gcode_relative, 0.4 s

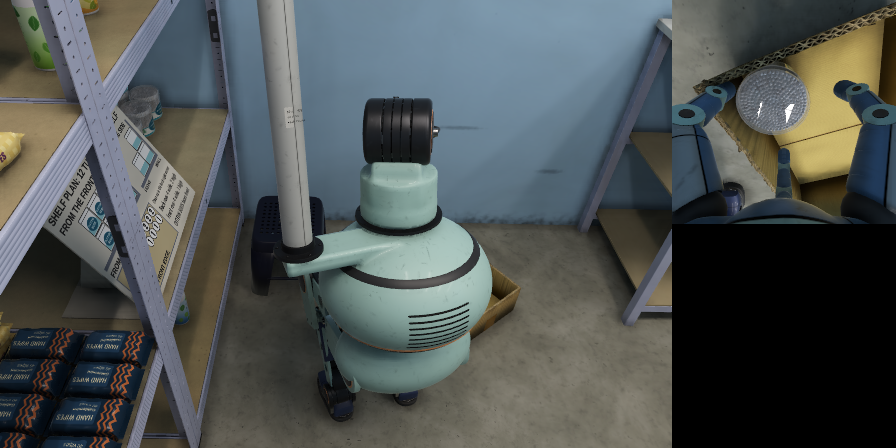R 394 -264 101, 5 -3 -100, -48 -88 0, 119, tips 0 -67 147, 59 34 147, -59 34 146. Base. Camera -793 362 1393, 71 -23 -66, -29 -96 2

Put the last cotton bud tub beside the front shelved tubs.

G91 G1 X0.8 Y-0.1 Z-20.7 A0.0 B0.0 C0.0 S120.9
M100 (thumb) 0.0 -1.2 -0.7
